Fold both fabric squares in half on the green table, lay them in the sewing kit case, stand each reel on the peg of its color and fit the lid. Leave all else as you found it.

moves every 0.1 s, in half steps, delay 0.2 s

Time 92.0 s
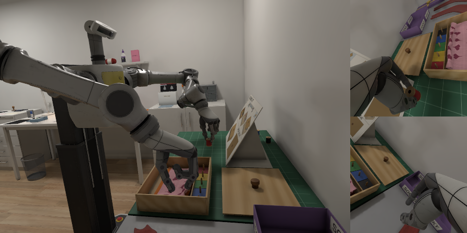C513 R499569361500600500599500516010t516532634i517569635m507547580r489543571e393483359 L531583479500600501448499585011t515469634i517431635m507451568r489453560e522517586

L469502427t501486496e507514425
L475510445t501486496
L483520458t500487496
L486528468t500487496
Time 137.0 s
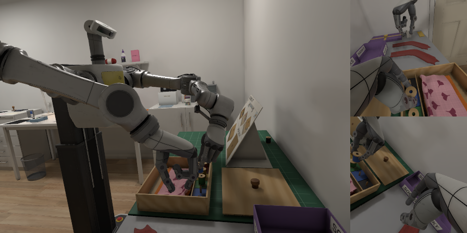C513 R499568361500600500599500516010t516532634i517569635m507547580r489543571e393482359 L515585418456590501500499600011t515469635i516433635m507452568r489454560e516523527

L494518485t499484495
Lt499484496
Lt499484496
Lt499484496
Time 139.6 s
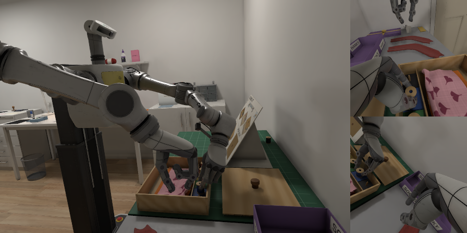C513 R499568361500600500599500516010t516532634i517569635m507547580r489543571e393482359 L515599414456590500499500600011t515469634i516432635m507452568r489454560e510532519

Lt500500499i500501500
Lt500501500i500499500
hold
Lt500501500i500500499
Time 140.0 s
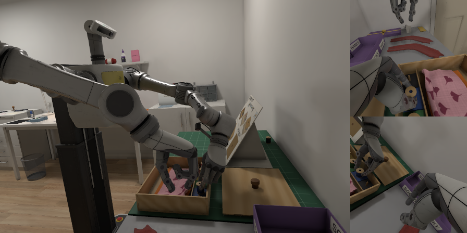C513 R499568361500600500599500516010t516532634i517569635m507547580r489543571e393482359 L515599414456590500499500600013t515471634i516431636m507452568r489454560e510532519

Li500499500
L499496504t500503500i500497500
Lt500502500
Lt500501500m500501503r500501503
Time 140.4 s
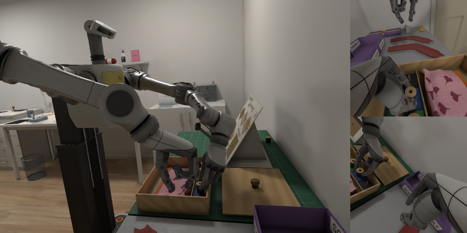C513 R499568361500600500599500516010t516532634i517569635m507547580r489543571e393482359 L515599414456590500499500600016t515472634i516429635m507452568r489454560e510532519

L496496502t500499500m500501506r500501506
Lm500500506r500501506
L496494502m500500503r500501506
L494490503i500499500m500502504r500501505
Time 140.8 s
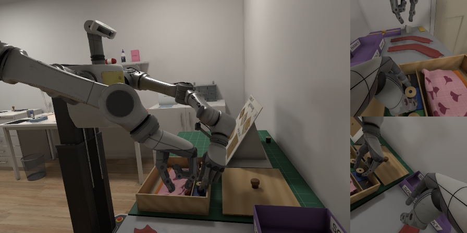C513 R499568361500600500599500516010t516532634i517569635m507547580r489543571e393482359 L515599414456590500499500600017t515473634i516427635m507453573r489455566e510532519

L495486505t500501500m499502504r500501504
L495480505
L494470503m500500502
L497460506m500499502
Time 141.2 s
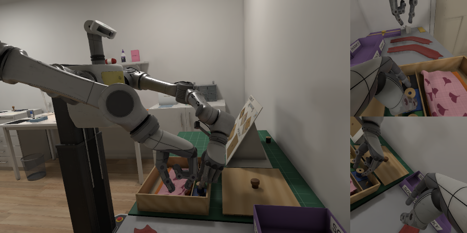C513 R499568361500600500599500516010t516532634i517569635m507547580r489543571e393482359 L514597414456590500499500600017t515473634i516426635m507455578r489456571e511531520

L504450514e513468510
L510450529500498498500
L515460553501494494500m500499501
L518478576505490489500t500503500i500497500
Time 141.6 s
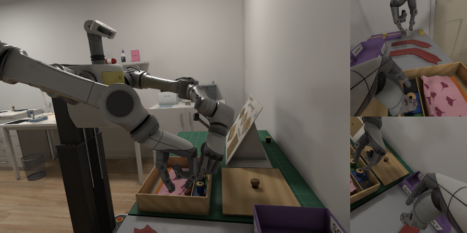C513 R499568361500600500599500516010t516532634i517569635m507547580r489543571e393482359 L515588417457590500499500600017t515473634i516426635m507454579r489456571e515524525

L518488596505488489500t499506500i500494500e538452592
L520494608505486489500
L520498610505486489500
L520498610507488489500
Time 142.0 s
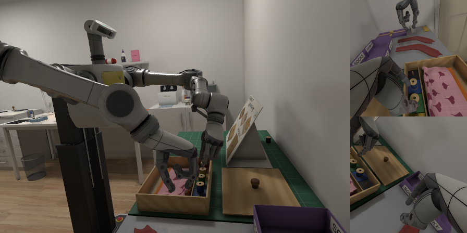C513 R499568361500600500599500516010t516532634i517569635m507547580r489543571e393482359 L520585435465594499490497599025t514478634i517421636m507453580r489456571e523513545

L520498610507488489500e509460588
L522498610507486489500e503460588
L520498608506486487500e498468591
L520500608506488487500
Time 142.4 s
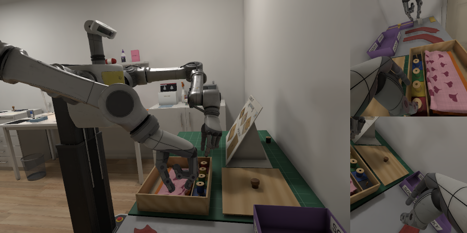C513 R499569361500600500599500516010t516532634i517569635m507547580r489543571e393482359 L525585459473596500479495598026t514479634i517420636m507453580r489456571e525504567

L520500610505488489500
L522500610507486489500
L520500610507486489500
L520498608507486489500
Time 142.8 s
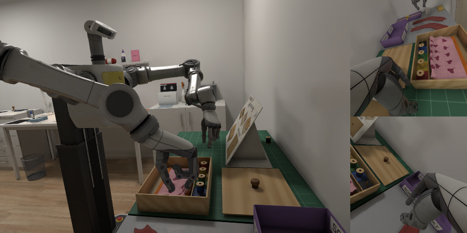C513 R499568361500600500599500516010t516532634i517569635m507547580r489543571e393483359 L530585482482598501469493595026t514479634i517420636m507453580r489456571e522502588

L520498608506488487500e467492589
L520500608506488487500e464488581
L520500608505486489500
L520500608505488489500
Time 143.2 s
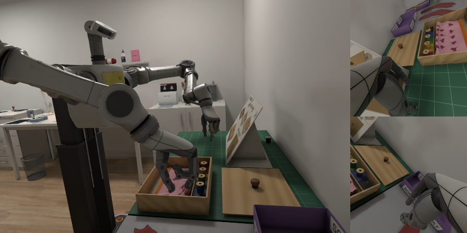C513 R499568361500600500599500516010t516532634i517569635m507547580r489543571e393483359 L535585505491600504459493591027t514479634i517420636m507453580r489456571e515501608

L520500610505490489500
L518500611503494492500
L516500609503496494500
L516500611501496494500e443472558
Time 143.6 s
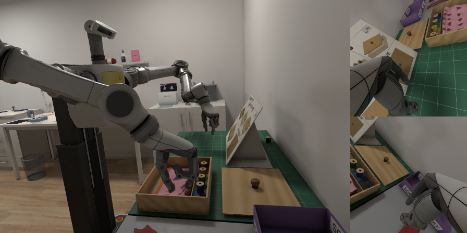C513 R499568361500600500599500516010t516532634i517569635m507547580r489543571e393483359 L540585528498600506451494587027t514479634i517420636m507453580r489456571e503499626

L518500611501498494500
L518500611501498494500
L516500609501498494500
L514500609501498494500
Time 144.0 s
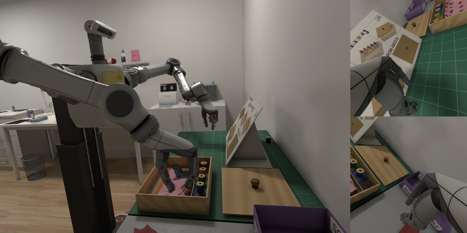C513 R499568361500600500599500516010t516532634i517569635m507547580r489543571e393483359 L544585552503600506449496586027t514479634i517420636m507453580r489456571e490494638

L516500611501498494500
L516500611501496494500
L514500609501496494500
L516500609501498494500
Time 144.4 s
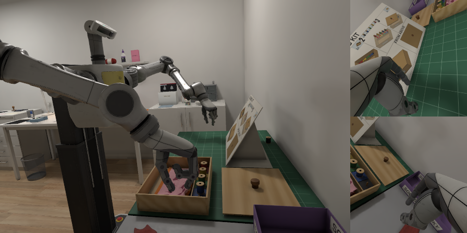C513 R499568361500600500599500516010t516532634i517569635m507547580r489543571e393483359 L547585575508599507448498585027t514479634i517420636m507453580r489456571e477489646

L516500609501498494500e469474510
L516500609503498496500e477482507
L516498609503498496500
L514500611501498496500
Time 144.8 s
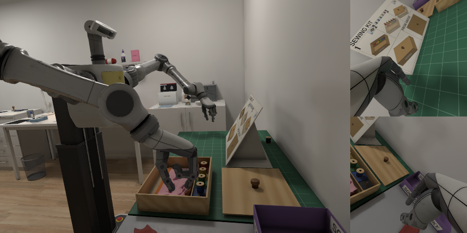C513 R499568361500600500599500516010t516532634i517569635m507547580r489543571e393483359 L551586599512599507446500584027t514479634i517420636m507453580r489456571e469484649

L514500611501498494500
L516500609501498494500
L516500607501498494500
L512500595501498496500
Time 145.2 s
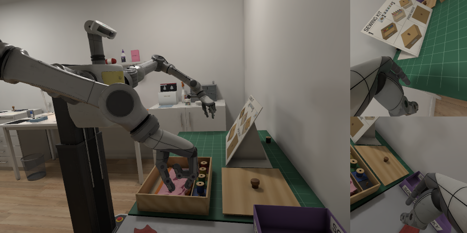C513 R499568361500600500599500516010t516532634i517569635m507547580r489543571e393483359 L555586622516598508445503583027t514479634i517420636m507453580r489456571e464486652

L510498575501498496500
L506498548
L503498522
hold
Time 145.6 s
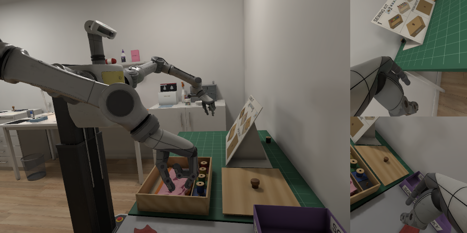C513 R499568361500600500599500516010t516532634i517569635m507547580r489543571e393483359 L557586639519598508444504583027t514479634i517420636m507453580r489456571e464489653

L498498498
hold
B500502496
B498508486
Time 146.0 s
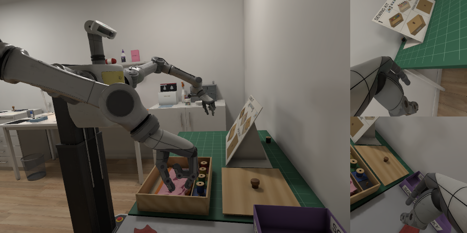C513 R499568361500600500599500516010t516532634i517569635m507547580r489543571e393483359 L557586639519598509444504583027t514479634i517420636m507453580r489456571e464489653

B496517471
B495526456
B495533444
B494539435
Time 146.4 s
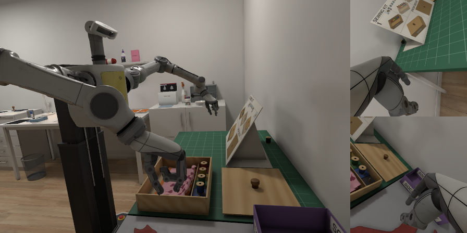C513 R486569359500600500600500508010t516532634i517569635m507547580r489543571e381483366 L567585632520598507450504587027t514479634i517420636m507453580r489456571e475489654

B493542429
B493542427
B494541429
B494537436
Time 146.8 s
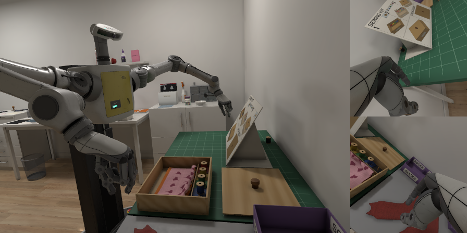C513 R455568362500600500599500488010t516532634i517569635m507547580r489543571e353483389 L589586613521598503469504595027t514479634i517420636m507453580r489456571e503489652

B494532445
B495524457
B497516471
B499507487
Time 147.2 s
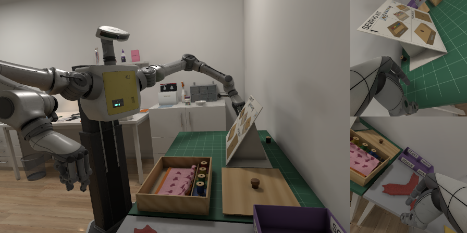C513 R430568369500600500596500472010t516532634i517569635m507547580r489543571e334483412 L604586594521598499485504599027t514479634i517420636m507453580r489456571e526489646

hold
hold
hold
hold
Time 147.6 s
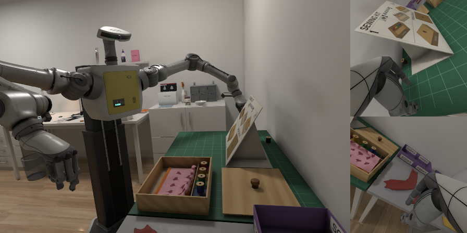C513 R427569369500600500595500469010t516532634i517569635m507547580r489543571e331483415 L606586590521598499488503599027t514479634i517420636m507453580r489456571e529489645

hold
hold
hold
hold
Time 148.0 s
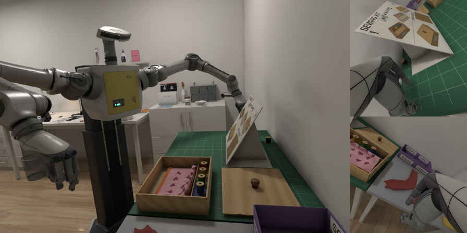C513 R427568370500600500595500469010t516532634i517569635m507547580r489543571e331483415 L605586591521598499487504599027t514479634i517420636m507453580r489456571e528489645

L510502486494508499500t500499500i500501500
L521508471488516496500
L533516456481522494500e536558471
L539518447477526494500e538580467
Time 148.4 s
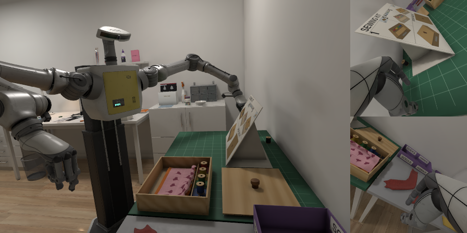C513 R426568370500600500595500469010t516532634i517569635m507547580r489543571e331483415 L608587587522597494493508599026t514478634i517420636m507453580r489456571e531492643

L535520442476528493500e539588461
L533516439476526493500e534590457
L527512440481522494500e527582455
L518510442486516497500e519568458
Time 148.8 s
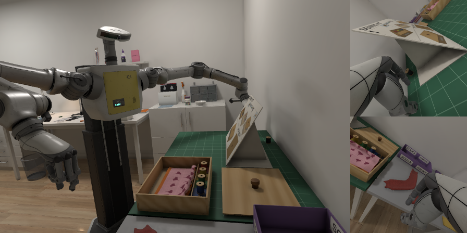C513 R427568370500600500595500469010t516532634i517569635m507547580r489543571e331483415 L616591574523593473513525596025t514478634i517420636m507453580r489456571e539509635

L510506440492508498500e515554465
L504504439494506499500e510550472
L502500438496504501500e507540471
L497500439496504501500e509538470
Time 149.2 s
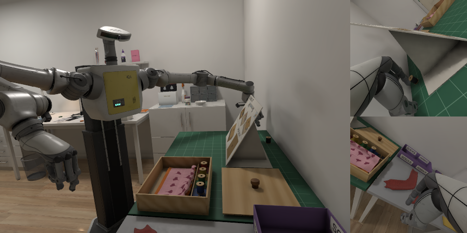C513 R427568370500600500595500469010t516532634i517569635m507547580r489543571e331483415 L619592561522591464522531592025t514478634i517420636m507453580r489456571e542521628

L496498437496504501500
L496500437496504501500
L498498443
L497500453497502499500
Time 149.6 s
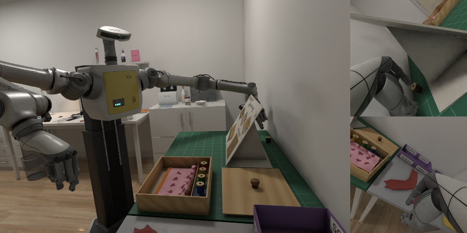C513 R427568370500600500595500469010t516532634i517569635m507547580r489543571e331483415 L619593547519590461524535591025t514478634i517420636m507453580r489456571e544527621

L497498471497502499500
hold
hold
hold
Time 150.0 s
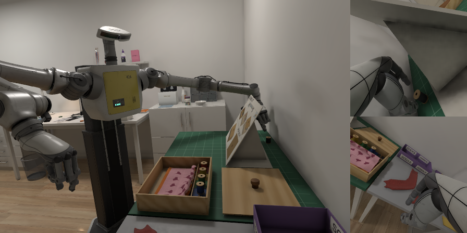C513 R427568369500600500595500469010t516532634i517569635m507547580r489543571e331483415 L619593540519589459526536590025t514478634i517420636m507453580r489456571e545529618

hold
hold
L497500499
hold
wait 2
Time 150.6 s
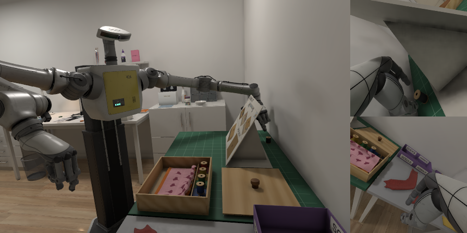C513 R427568370500600500595500469010t516532634i517569635m507547580r489543571e331483415 L619593540519589459526536590025t514478634i517420636m507453580r489456571e545529618

L500506490
L504514481
L505518475
L506516477
L505518482
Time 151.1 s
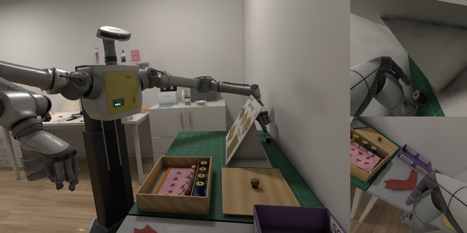C513 R427568370500600500595500469010t516532634i517569635m507547580r489543571e331483415 L620595538519589459526536590025t514478634i517420636m507453580r489456571e546531614

L501518487
L500520493
L499522496
L501522497
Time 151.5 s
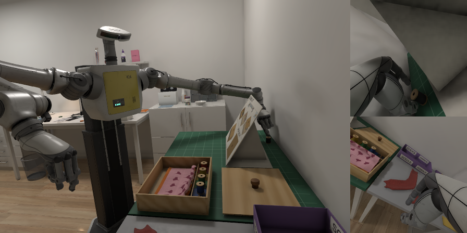C513 R427568370500600500595500469010t516532634i517569635m507547580r489543571e331483415 L621600534519589459526536590025t514478634i517420636m507453580r489456571e547535609

L499520498
hold
L498502501
hold
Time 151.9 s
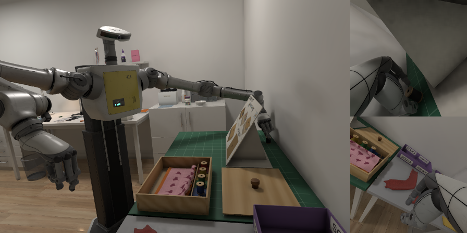C513 R427568369500600500595500469010t516532634i517569635m507547580r489543571e331483415 L621605533519589459526536590025t514478634i517420636m507453580r489456571e547537606

Lt500498500i499502500
Lt501495500i500505500
Lt501495500i500505500
Lt501495500i500506500
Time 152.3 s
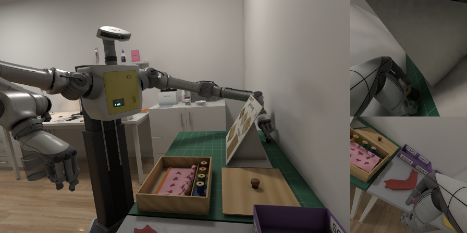C513 R427568370500600500595500469010t516532634i517569635m507547580r489543571e331483415 L621605533519589459526536590024t514477634i516421636m507453580r489456571e547537606

Lt501496500i500505500
Lt501496500i500506500
Lt501496500i500506500
Lt500497499i500504499
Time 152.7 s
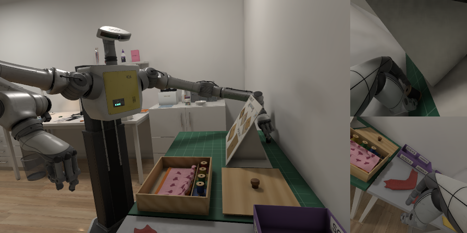C513 R427568370500600500595500469010t516532634i517569635m507547580r489543571e331483415 L621605533519589459526536590015t515471634i516428636m507453580r489456571e547537606

Lt500492498i501507498m500500498r500500498
Lt501487496i502512496m500500496r500500497
Lt501486496i502512496r500500497
Lt501485496i502513496m500500497r500500497
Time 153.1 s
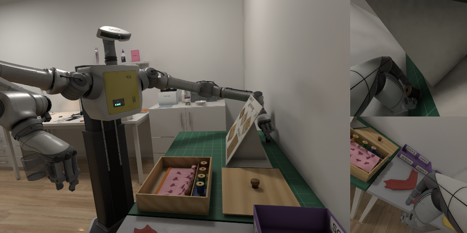C513 R427568370500600500595500469010t516532634i517569635m507547580r489543571e331483415 L621605533519589459526536590012t515470634i517431635m507453579r489456570e547537606

Lt501486496m500500497r500500497
Lt501486496m500500497r500500497
Lt501486496m500500497r500499497
L497494502t501486496m500500497r500499497
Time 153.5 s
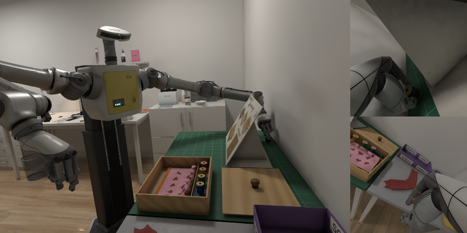C513 R427568370500600500595500469010t516532634i517569635m507547580r489543571e331483415 L621605533519589459526536590011t515469634i517431635m507453574r489456566e547537606

L497482509t501486496m500500497r500499497
L499470520t501486496m500500497r500499497e501478516
L500468536t501486496m500499497
L502476549500498500500t501486496r500499499
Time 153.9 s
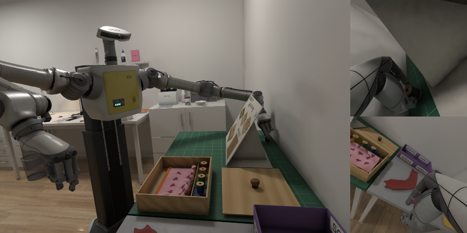C513 R427568369500600500595500469010t516532634i517569635m507547580r489543571e331483415 L621603534519589459525536590011t515469634i517431635m507453571r489455562e547535609

L502488564502496499500t501486496r500499499
L505494574t501486496
L505496579503498501500t501486496
L503496578503496501500t501486496
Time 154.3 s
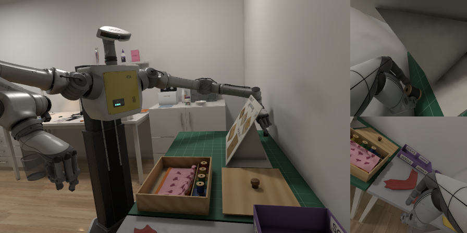C513 R427568370500600500595500469010t516532634i517569635m507547580r489543571e331483415 L622599545520590460524535591011t515469634i517431635m507452568r489454560e545532617

L499494576t501486496
L493494578503496501500t501486496
L479488575508490502500t501486496
L463484569515486504500t501486496
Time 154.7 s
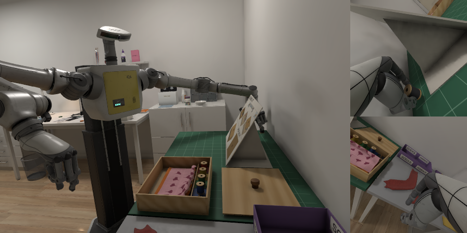C513 R427568370500600500595500469010t516532634i517569635m507547580r489543571e331483415 L623598562521590462522534592011t515469634i517431635m507452568r489454560e542531625

L444478563521482505500t501486496
L430476557524478507500t501486496
L422474556524476507500t501486496
L418474551523476509500t501486496
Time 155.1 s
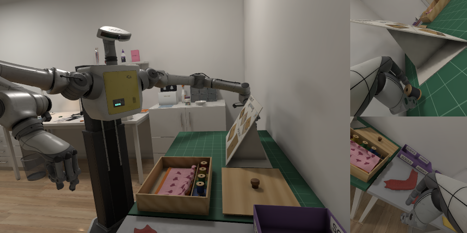C513 R427568370500600500595500469010t516532634i517569635m507547580r489543571e331483415 L614595577522595476510522597011t515469634i517431635m507452568r489454560e533516643

L417474538524476510500t501486496
L416476519524478510500t501486496
L412478488517484508500t501486496
L409478458510490508500t501486496
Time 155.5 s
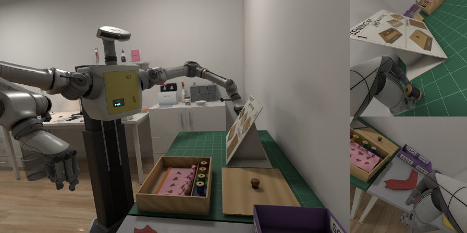C513 R427568370500600500595500469010t516532634i517569635m507547580r489543571e331483415 L597590587518598498491504599011t515469634i517431635m507452568r489454560e523494652

L410480436504494509500t501486496
L416484424503494508500t501486496
L427488414503494508500t501486496
L435490409502496506500t501486496
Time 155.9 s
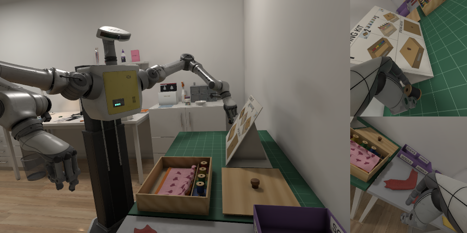C513 R427568370500600500595500469010t516532634i517569635m507547580r489543571e332483415 L578586578513599506484496599011t515469634i517431635m507452568r489454560e519488654

L446490404501496502500t501486496
L453492399499494498500t501486496
L459494397496494498500t501486496e544568465
L465496396495494496500t501486496
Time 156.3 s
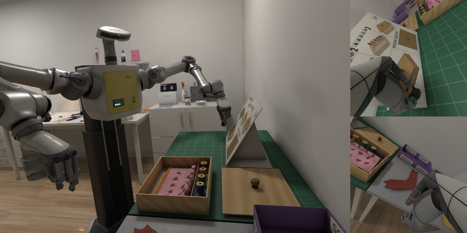C513 R427568370500600500595500469010t516532634i517569635m507547580r489543571e332483415 L565584558510599509480493598011t515469634i517431635m507452568r489454560e525497651

L468496393495496496500t501486496
L470496392495496496500t501486496
L470496392497496495500t501486496
L471496394497496495500t501486496
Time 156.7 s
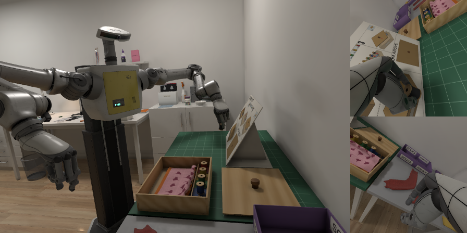C513 R427568370500600500595500469010t516532634i517569635m507547580r489543571e332483415 L558583535512599507476496597011t515469634i517431635m507452568r489454560e536515639

L471496394497496495500t501486496
L471496394498496497500t501486496
L469498395498496497500t501486496
L469496395495496496500t501486496e521548389
